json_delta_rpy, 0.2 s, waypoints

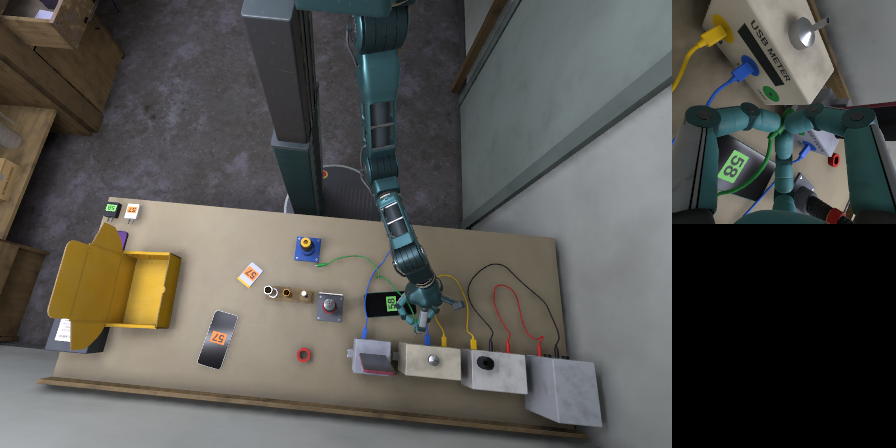R 284 -562 116, 0 -75 -66, -87 -32 36, 8, tips 0 -13 136, 9 5 136, -12 7 136. Base. Camera 55 -591 1072, -2 30 -95, 99 11 1

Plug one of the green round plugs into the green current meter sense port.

{"arm": {"position": {"x": -0.3, "y": 0.6, "z": -3.9}, "rotation": {"roll": -0.4, "pitch": 0.3, "yaw": 0.0}, "grip": 0.00, "thumb": {"thumb_x": 0.0, "thumb_y": 4.1, "thumb_z": -3.0}, "index": {"index_x": -0.5, "index_y": -1.3, "index_z": 0.4}, "middle": {"middle_x": 5.5, "middle_y": -6.5, "middle_z": -5.5}}}
